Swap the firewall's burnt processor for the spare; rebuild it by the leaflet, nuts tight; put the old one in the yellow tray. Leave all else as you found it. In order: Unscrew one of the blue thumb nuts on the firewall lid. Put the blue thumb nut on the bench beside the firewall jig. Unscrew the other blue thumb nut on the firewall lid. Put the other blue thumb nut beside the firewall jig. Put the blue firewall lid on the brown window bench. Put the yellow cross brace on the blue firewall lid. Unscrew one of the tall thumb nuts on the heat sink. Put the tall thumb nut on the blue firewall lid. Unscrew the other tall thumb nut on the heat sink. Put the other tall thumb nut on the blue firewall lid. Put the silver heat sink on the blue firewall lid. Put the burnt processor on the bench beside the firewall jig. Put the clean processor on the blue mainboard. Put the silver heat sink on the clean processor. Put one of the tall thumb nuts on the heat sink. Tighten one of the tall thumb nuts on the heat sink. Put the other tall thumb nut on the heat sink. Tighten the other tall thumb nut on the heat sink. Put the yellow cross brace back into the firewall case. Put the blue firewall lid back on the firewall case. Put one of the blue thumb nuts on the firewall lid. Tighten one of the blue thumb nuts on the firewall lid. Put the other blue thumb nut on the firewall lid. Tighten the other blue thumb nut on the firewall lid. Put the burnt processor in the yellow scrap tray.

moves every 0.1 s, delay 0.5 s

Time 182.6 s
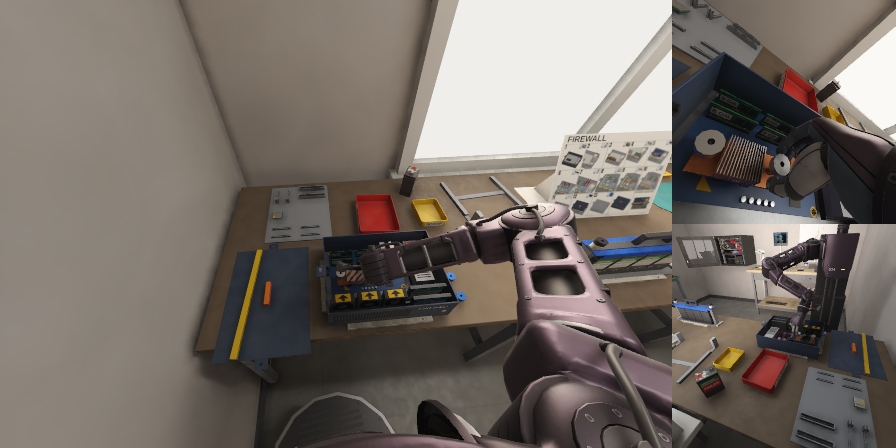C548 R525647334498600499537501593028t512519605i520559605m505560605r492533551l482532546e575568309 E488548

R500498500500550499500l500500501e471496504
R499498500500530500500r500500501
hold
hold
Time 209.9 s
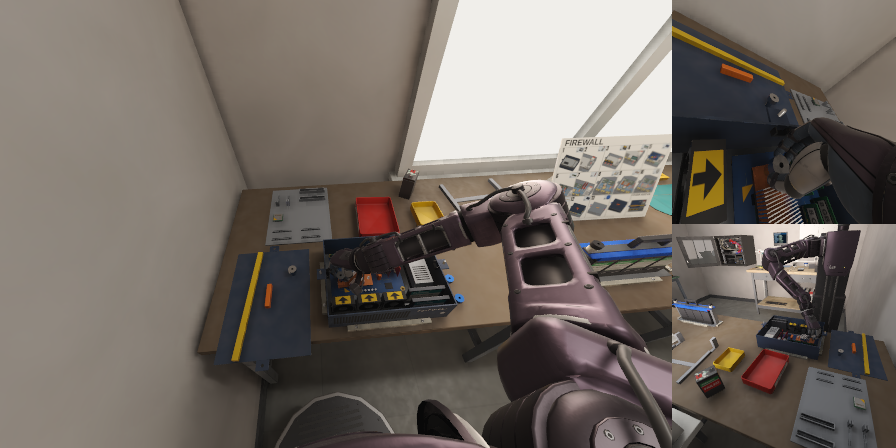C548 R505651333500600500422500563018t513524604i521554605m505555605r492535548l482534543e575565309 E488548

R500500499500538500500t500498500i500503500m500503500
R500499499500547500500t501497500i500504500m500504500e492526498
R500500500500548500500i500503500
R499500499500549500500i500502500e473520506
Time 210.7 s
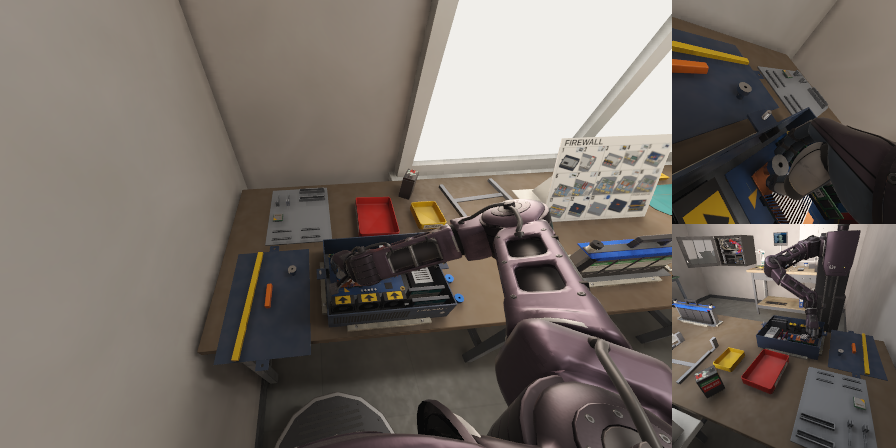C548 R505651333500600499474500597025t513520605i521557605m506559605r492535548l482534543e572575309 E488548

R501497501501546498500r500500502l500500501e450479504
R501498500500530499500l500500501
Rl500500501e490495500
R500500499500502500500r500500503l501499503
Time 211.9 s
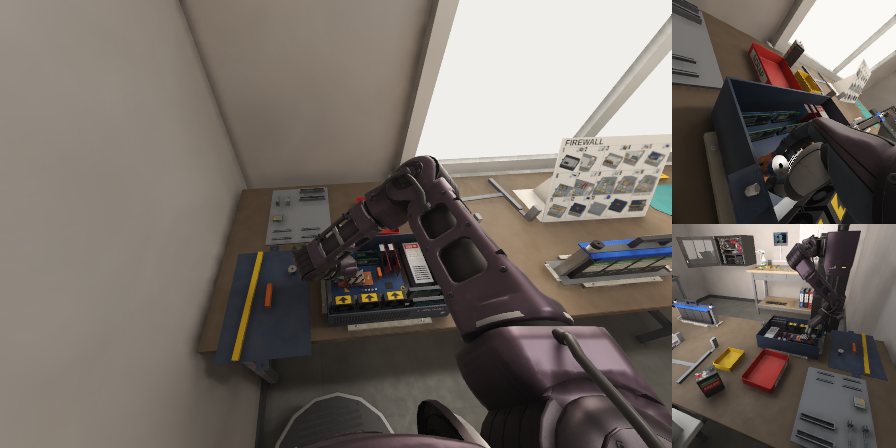C548 R505650333499600500578500563025t513520605i520558605m506558605r492534555l482533550e535561318 E488548

R499500499500496500500t501514497i499494498m500494498
R500499499500480500500r499500498l501500498
R500499499500463500500t501513497i499494498m500493498r499500498l500500498
R500500499500454500500t500513496r500500498l500500498e527492501
R500500499500452500500t500515495i499493498m500493497r500500498l500500498e544504498
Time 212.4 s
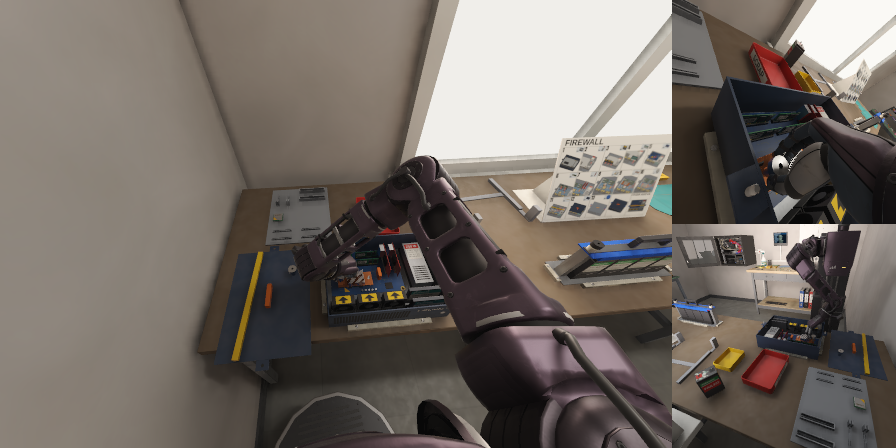C548 R505651333500600500577500564020t513523604i520555606m505556605r492534555l482532550e535561318 E488548

R500500499500451500500r500500498l501500498e556514493
R500500499500451501500r500500498e561517487
R500499499500452501500t499515496r500500498l500501498e558515483
R500499499500452500500e552515480
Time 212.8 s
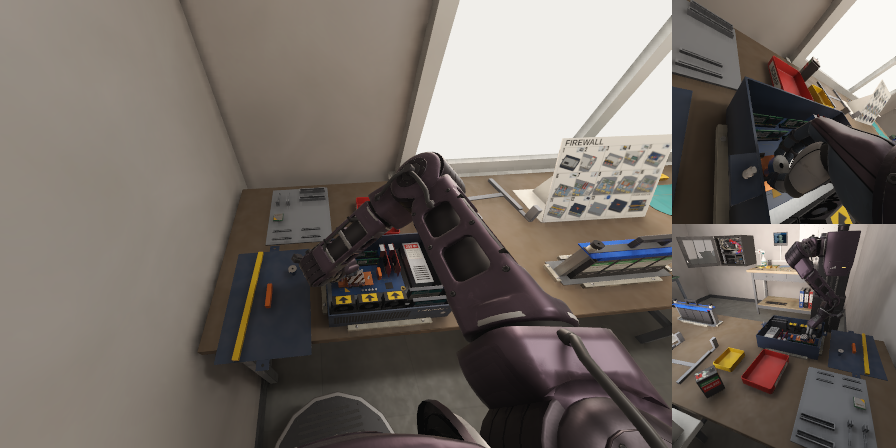C548 R505651333500600500549500587018t514524605i520554605m505555605r491534552l482533547e541558319 E488548

R500500499500451500500e541508482
R500499500500454501500r500501499l500501499e526500488
R500499500500471501500
R500499500500489501500
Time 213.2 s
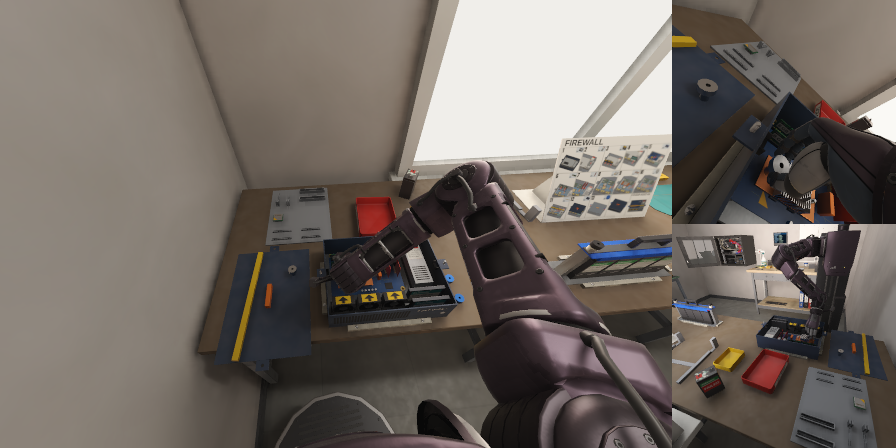C548 R505651333500600499481501598018t514524604i520554605m505555605r492534550l483533545e564564314 E488548

hold
Rt498514496r500501499l500501499
Rt499510497i499495498m500494498
Rt500504499i500498499m500498499l500500501
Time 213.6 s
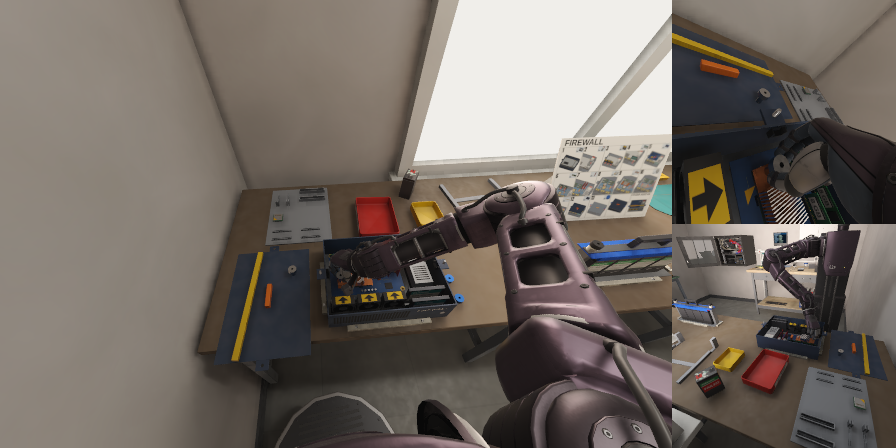C548 R505651333500600500425500566018t514525604i520554605m505555605r492534548l482534544e575565310 E488548

R499500500500503500500t500499500i500501500m500501500r500499501l500499501
R499500500500520500500t500497500i500503500m500503500
R499500499500538500500t500496500i500504500m500504500e500525495
R499500499501547500500
R499499499501548499500t500498500m500501500r500500501e481525502
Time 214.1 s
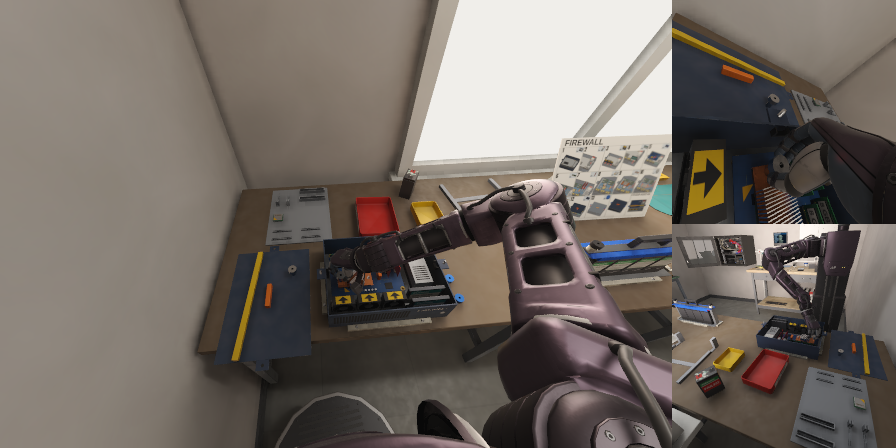C548 R505651333500600500422500563018t514524605i520555605m505555605r492536547l482535543e575565309 E488548

R499499499500549499500t499499500r500500502l501499502e473520506
R497501498499549500500r500501504l501499505e455496518
R497501498500547500500r500500504e435466528
R499499501501548499500e425452526
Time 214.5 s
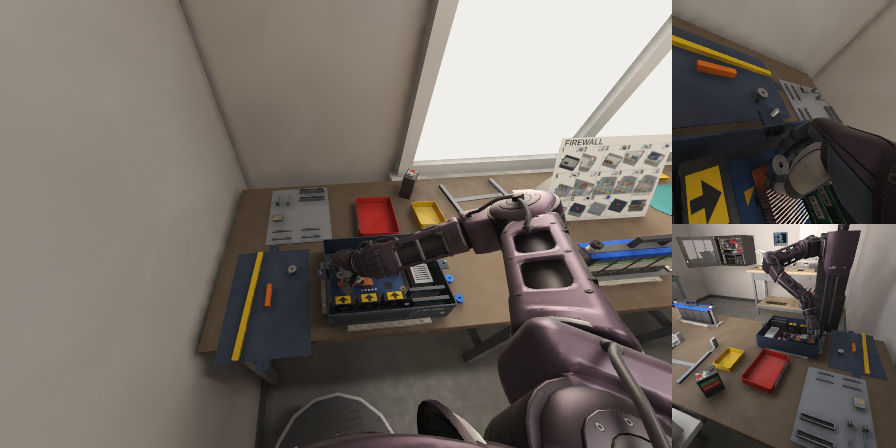C548 R505651333500600499450500586026t514520605i520558605m505559605r492535548l481534544e574573308 E488548

R501498502501549498500r499500502e432463514
R501497501500547498500l500500501e449478505
R501498499500531499500r500500501l500500501e471488501
R500499499500513500500
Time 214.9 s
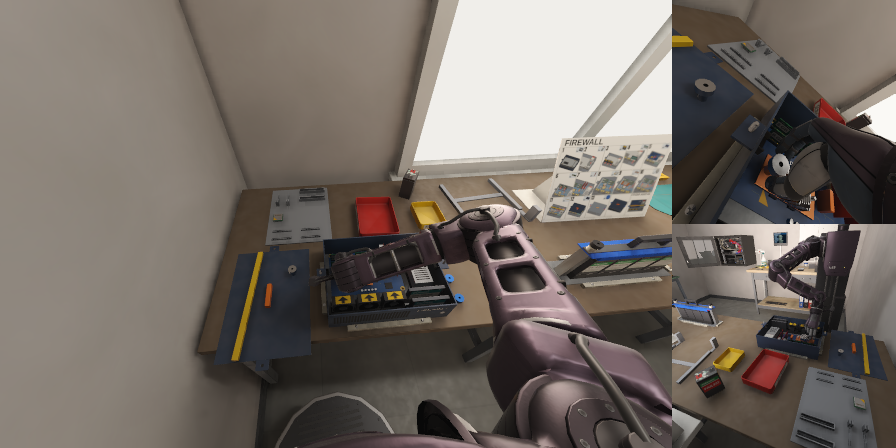C548 R504651332499600499517502599027t513519605i520559605m505560605r492535551l482533547e556572315 E488548

Rr500499501l500500501
hold
R499499499t500505500i500496500m500496500r500499501
Rt500506500
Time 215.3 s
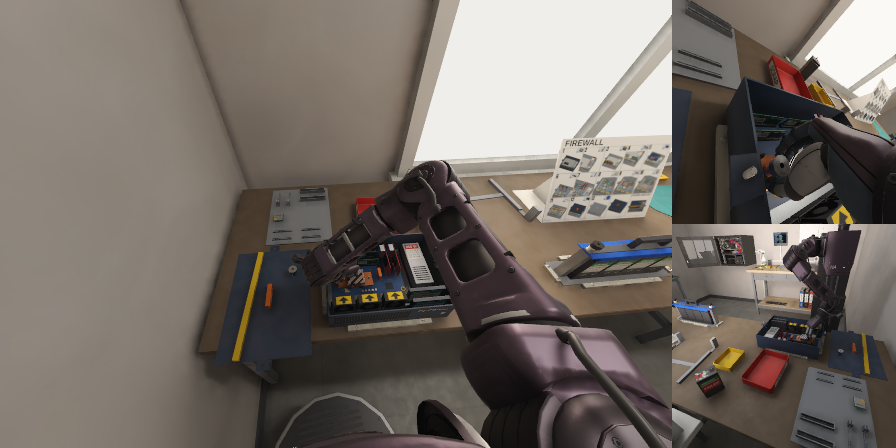C548 R505650333500600500574500567027t513519605i520559605m505559605r491535554l482533549e536560318 E488548

Ri500496500m500495500
R499499499500499499500t500500499i500495500m500495500
Rt500505498i499498499m500498499
R499500499t501512497i499496499m500497498r500501498l500500498
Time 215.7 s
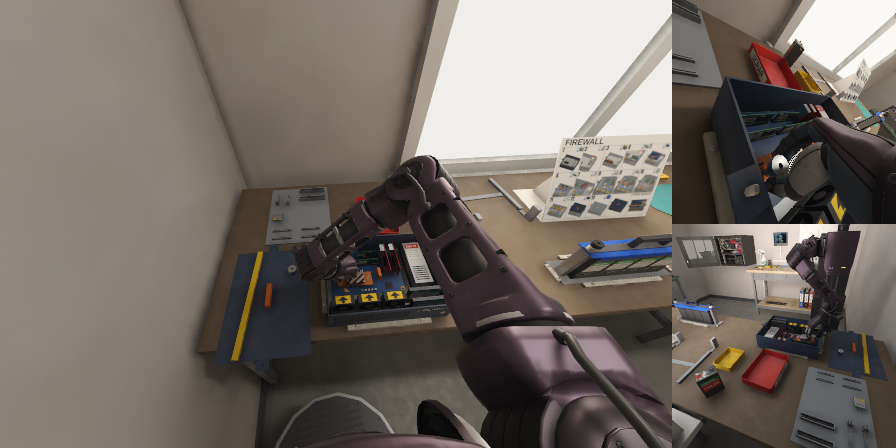C548 R505650333499600500578500563027t513519605i520559605m505559605r491534555l482533550e535560318 E488548

R499500499500497500500t501517495i499494498m500495497r500500497l501500498
R499499499500482500500t501516496
R500499500500464500500i499493498m500494498r500500498l501500498
R500499499500454500500t501514496m500493498r500500498e526491501
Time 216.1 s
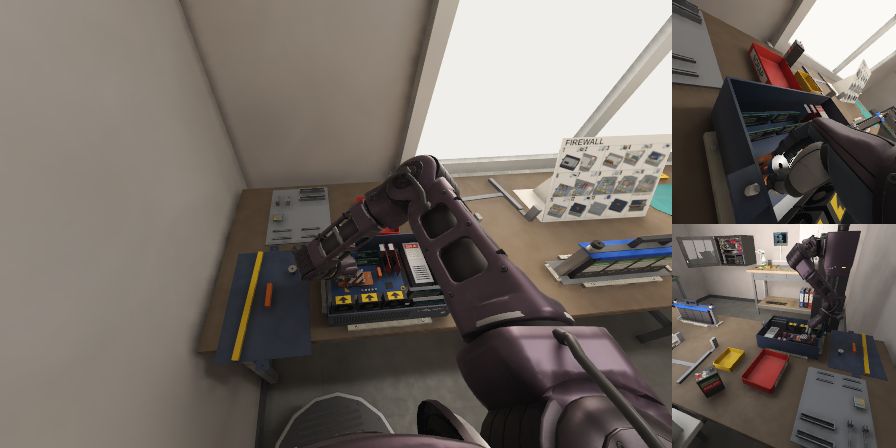C548 R505650333500600500577500564021t513522605i521555606m505555606r492533555l482533550e535560318 E488548

R500500499500451500500r500500498l500500498e542504498
R500500499500451501500e557514493
R500499499500451501500r500500498l500500498e561515488
R499500499500451500500e559517483
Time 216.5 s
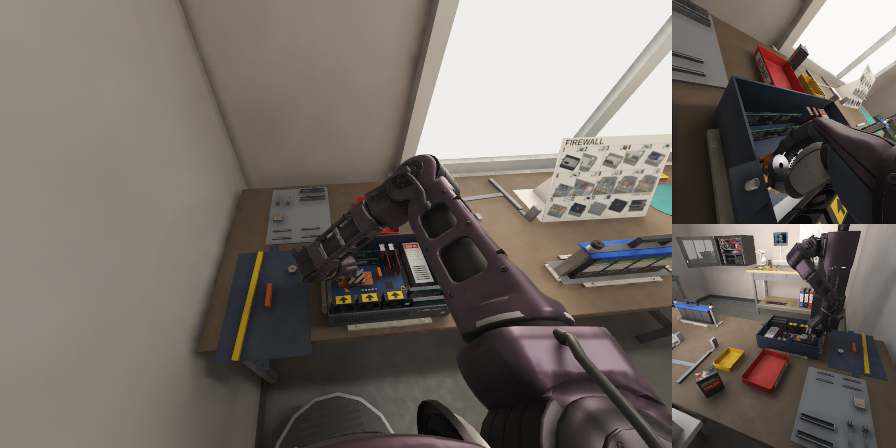C548 R505650333500600500565500576018t513524604i520555605m505555605r492534553l482533548e538558319 E488548

R499500499500451500500e551514481
R499499499500452501500r500501498l500501498e541508482
R500499499500453501500e526500488
R499499499500469501500
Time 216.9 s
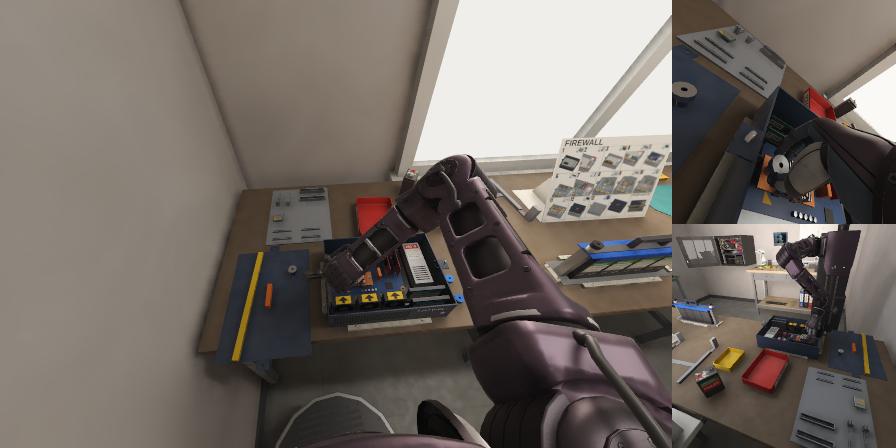C548 R505651333500600499500501600018t514524604i520555605m505555605r492533551l482533546e558562316 E488548

R499499499500487501500
Rt499514496r499501499l500501499
hold
Rt499511497i499495499m500495498r500501500
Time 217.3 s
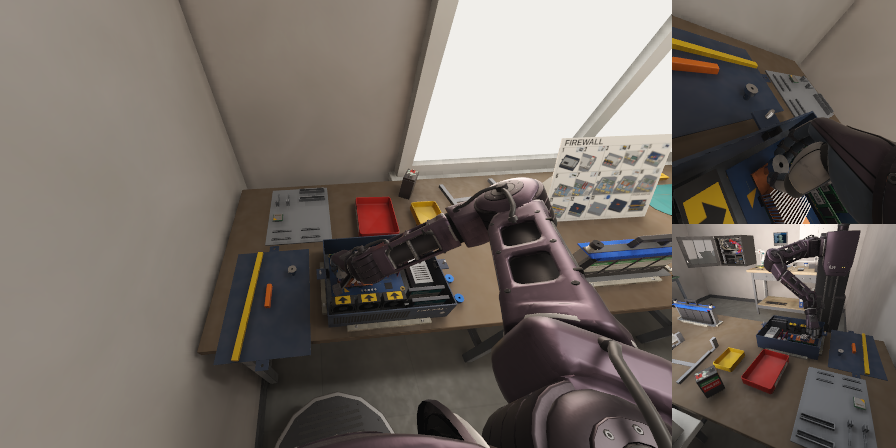C548 R505651333500600500436501577018t514524604i520555605m505555605r492534548l482534544e574565310 E488548

Rt500504499i500498499m500498499r500500501
R499500499501503499500t500499500i500501500m500501500l500499501
R499500499500518499500t500497500i500503500m500503500r500499500
R499500499500536500500t500497500i500504500m500504500
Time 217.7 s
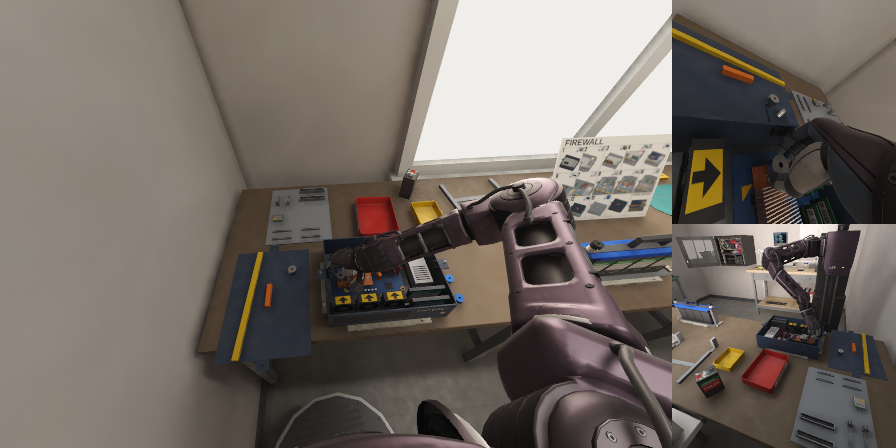C548 R505651333500600500422500562018t514524604i520555605m505555605r492535547l482535543e575564310 E488548

R499500499500546500500e493528497
R499499499501549500500i500501500
R499499499501548500500t500499500r500500502l500500502e475521505
R498501498500547500500i499500500r500501504l501499503e460502515
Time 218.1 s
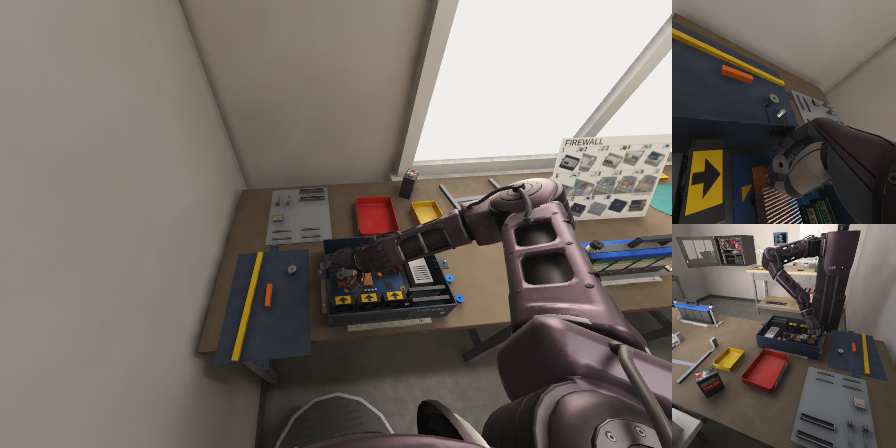C548 R505651333500600500425500566021t513522605i521556605m505556605r492535548l482534543e575566309 E488548

R497501498499548499500r500499504l501498503e436468528
R499499500500548499500r500500502l501499504e425452527
R502497503501549498500r500500502e432461515
R502497502501549498500r500500502e446477505
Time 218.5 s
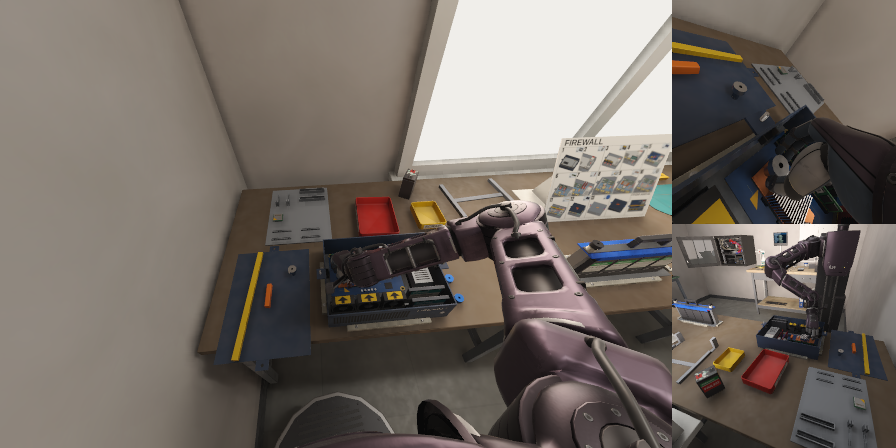C548 R505651333499600500480500598027t513520604i521559605m505560605r492534548l481534543e569577309 E488548

R501498500500534499500t499499500l500500501e466489501
R500499499500515499500r500500502l500500501
hold
R499499500500500500500
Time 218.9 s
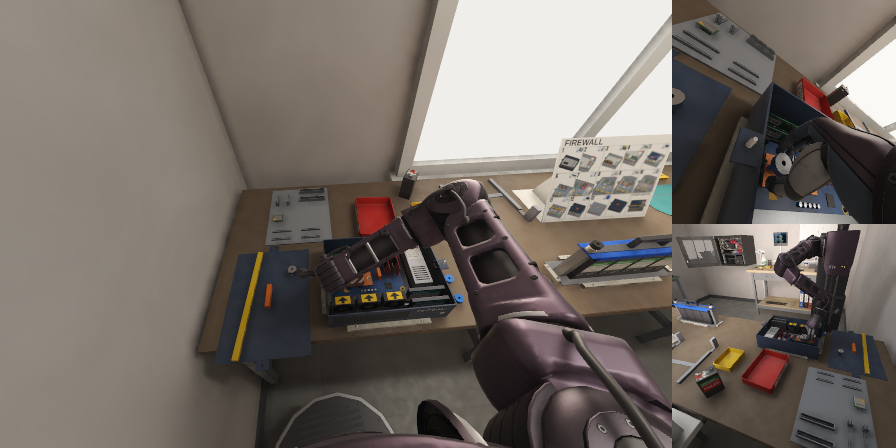C548 R505651332499600499547501588027t513520604i520559605m505560605r492534552l482532548e544564318 E488548

Rt500504500i500497500m500496500r500500501
Rt500505500i500496500m500495500
Rt500505500i500496500m500495500
R500500499t500502500i500496500m500495500
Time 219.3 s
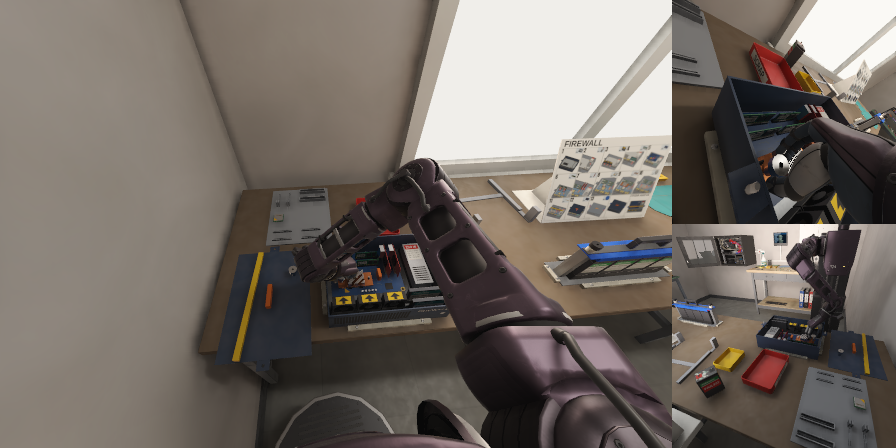C548 R505651333500600500578500563028t513519604i520559605m505560605r492534554l482533549e535561318 E488548

R500500499500499500500t500501500i500499500m500499500
Rt501506499i500498500m500498499
R499500499500498500500t501513497i499496499m500496498r500500498l500501498
R499500499500484500500t501516495i499494498m500494497l501500498
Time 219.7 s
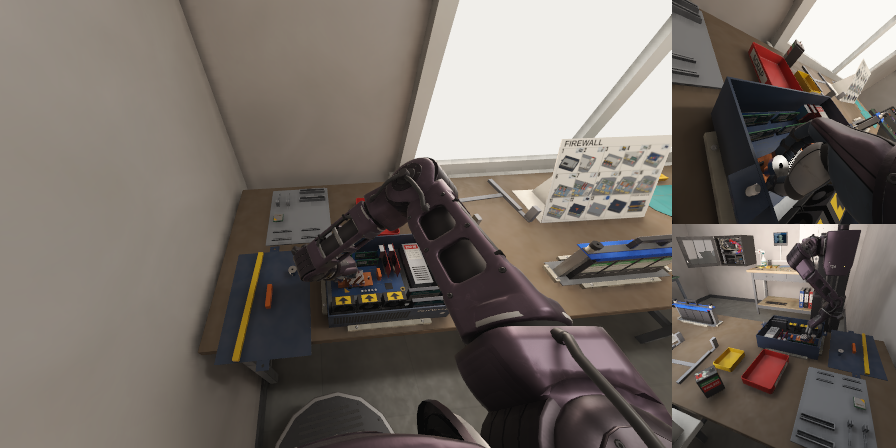C548 R505651333500600500578500563022t512522605i520556605m505556605r492534555l482533550e535561318 E488548

R499499499501465500500r500500497l501500498e508489501
R500499499500454500500t501516496i499492498m499492498l501500498e520490501
R500500499500452500500t501515496r500500498e541502499
R499499499500451500500r500500498l500500498e557515494
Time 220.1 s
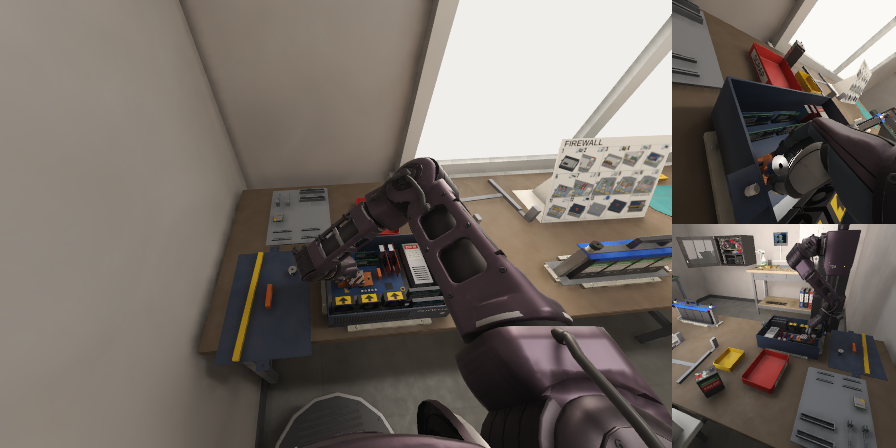C548 R505651333500600500577500564020t513522605i520555605m505555605r492534555l482533550e535561318 E488548

R499500499500452500500r500500498l500500498e563519488
R499500499500452500500e559516484
R500500499500451501500r500500498l500501498e552513481
R500500499500451501500e544510481
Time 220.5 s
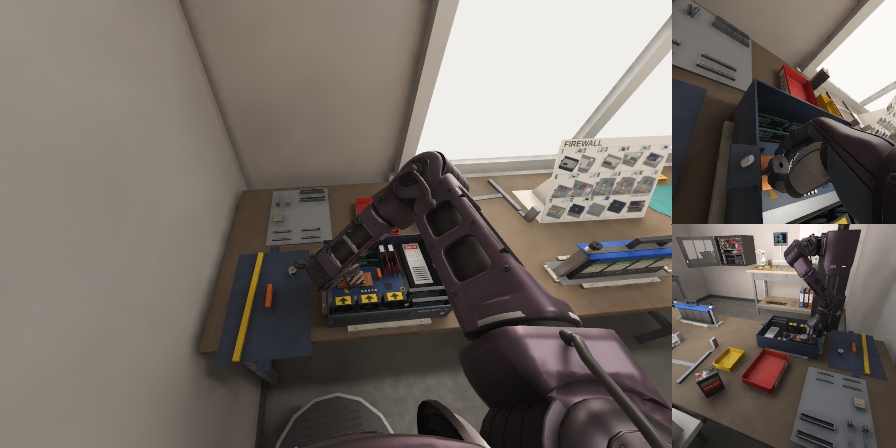C548 R505651333500600500536500593018t513524604i520555605m505554605r492534552l483533547e545559319 E488548

R500500499500453501500e528502487
R499499500500467501500t500515495m501493497r500501499l500501499
hold
R499499499500497500500
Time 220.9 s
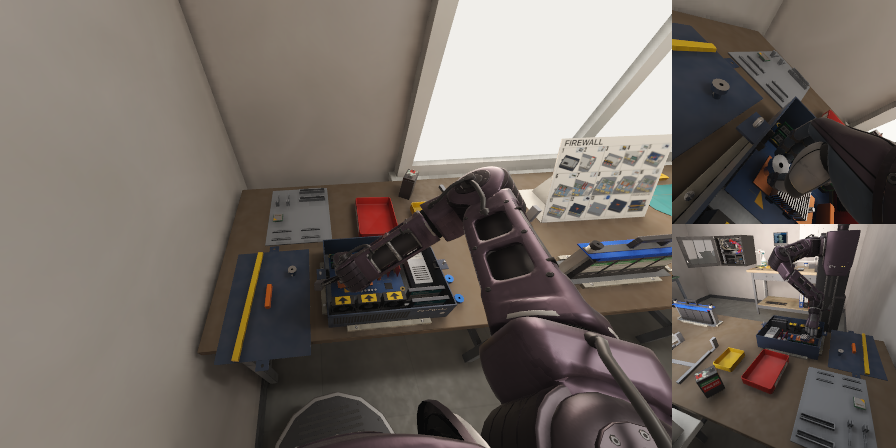C548 R505651333501600500468501595018t513524605i520555605m504554605r492534550l482533545e568565313 E488548

Rr499501499
hold
Rt500513496i499493498m500494497
R499500499t500506499i500497499m500497499
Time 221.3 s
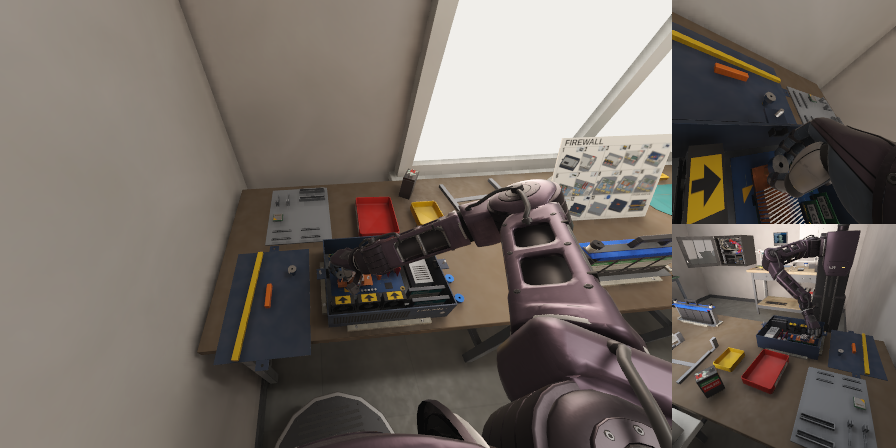C548 R505650333500600500422500563018t513524605i520555605m505554605r492534548l482535543e574564310 E488548

R499500499500502500500t500499500i500501500m500501500r501499501
R499500499500517500500t500497500i500503500m500503500
R499500499500535499500t500496500i500505500m500505500
R499500499500545499500
R499499499500549500500i500502500m500503500r500500501l500499501e484526501
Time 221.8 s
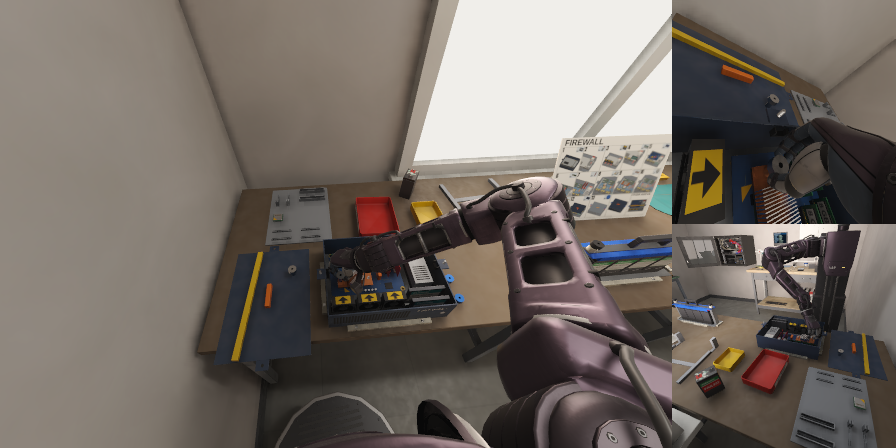C548 R505650333500600500422500562019t513523605i520555605m506554605r491535547l482535543e574564310 E488548

R499499499501548500500r500500503
R498500499500547500500r500499503l500499504e463505513
R498501498499547500500r500498503e438470527
R499499500501548499500r500499503e425452528
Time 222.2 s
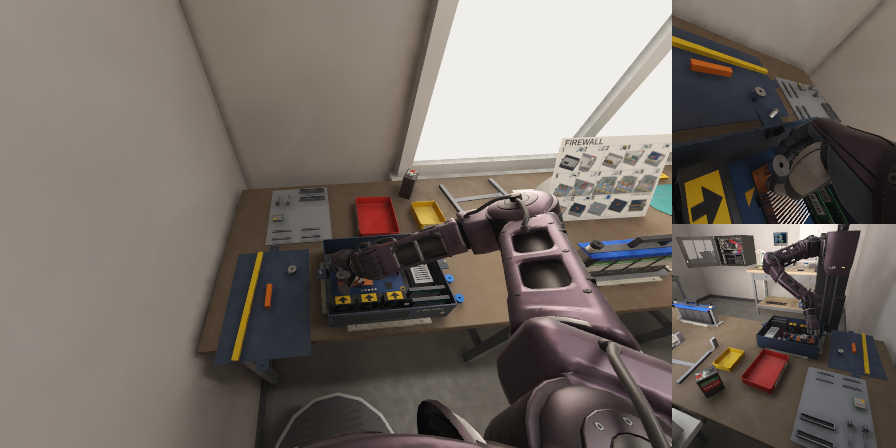C548 R505651333500600499454501589027t512519605i520559605m506559605r492534548l482535543e574572308 E488548

R501498503501550497500m500499500r499501504l500499503e429458517
R501498502501549498500e444475506
R501498500501536499500l500500502e466488501
hold
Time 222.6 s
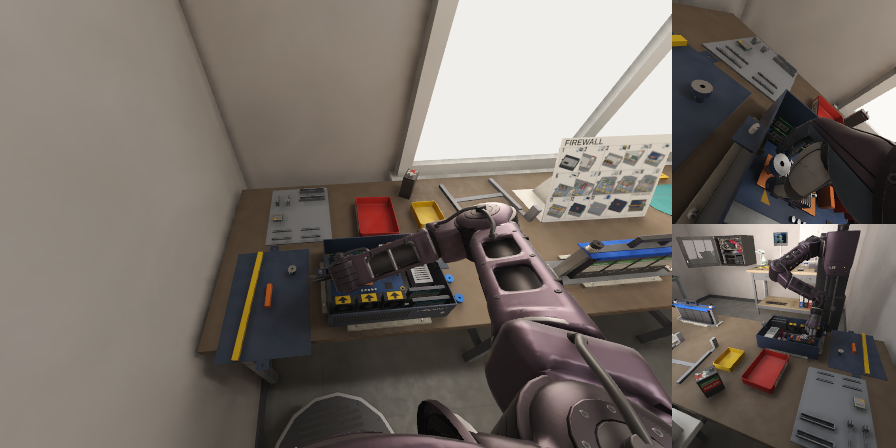C548 R504651332498600498521502598029t512519605i520560605m506560605r492533552l482533546e558573314 E488548

hold
R499499499500500500500
Rt500503500i500497500m500497500
Rt500506500i500495500m500495500
